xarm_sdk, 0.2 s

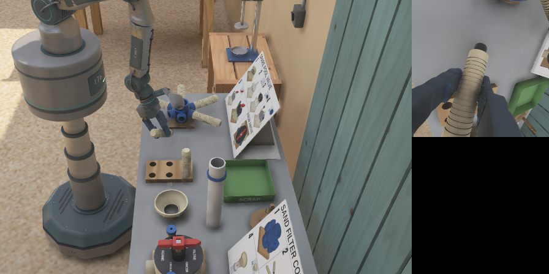R 489 -118 90, 46 -9 -88, 89 5 46, 32. Base. Camera 899 -1351 1192, -15 74 -65, 97 22 3
arm.set_servo_cartesian([489.4, -117.6, 90.2, 152.6, 5.9, 90.0])
arm.set_gripper_position(301)
base.move(0.0, 0.0, 0.0)

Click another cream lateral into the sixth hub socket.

arm.set_servo_cartesian([473.3, -104.6, 85.2, 154.2, -2.1, 84.6])
arm.set_gripper_position(3)
base.move(0.1, -0.1, 0.0)
